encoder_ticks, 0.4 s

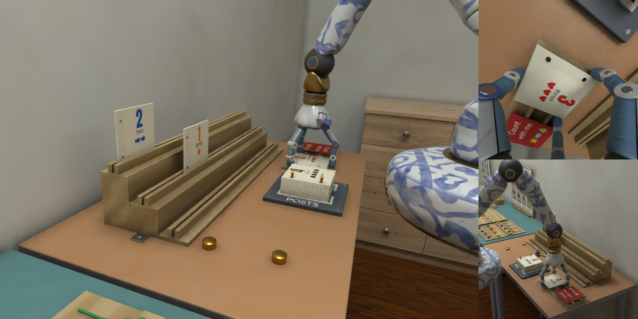R joints 36 36 10 118 -13 26 -18, 417 -188 22, 1 0 -100, 100 1 1, 113, tips 0 -65 147, 56 31 146, -56 31 147. Torso joints 498. Base. Camera 277 701 301, 34 -89 -31, -93 -37 5
2458,2463,2158,3393,1903,2340,1849,113,0,-65,147,56,31,146,-56,31,147,498,0,0,2048

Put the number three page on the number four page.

2437,2398,2172,3426,1920,2371,1870,98,0,-62,147,46,27,147,-46,27,147,498,0,0,2048
